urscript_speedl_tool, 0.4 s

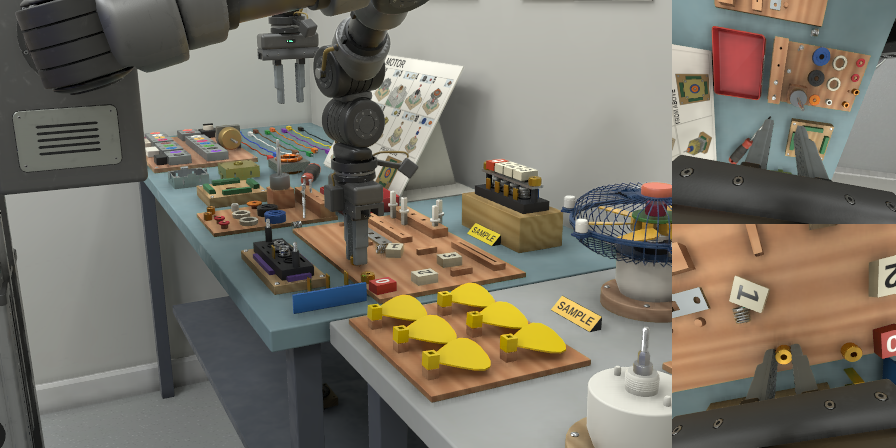R 19 399 1187, 0 100 0, 36 0 -93, 19. L -95 200 1569, 0 100 0, -95 0 -30, 27. Base. Camera 1274, -1 28 96, 100 3 0

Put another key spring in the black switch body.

speedl(in_tool([-0.002, 0.001, 0.001, 0.00, 0.00, -0.02]), a=5) # right
rq_move(176) # right
speedl(in_tool([0.000, 0.000, 0.000, 0.00, 0.00, 0.00]), a=5) # left
rq_move(193) # left
set_base([0.000, 0.000, 0.000])
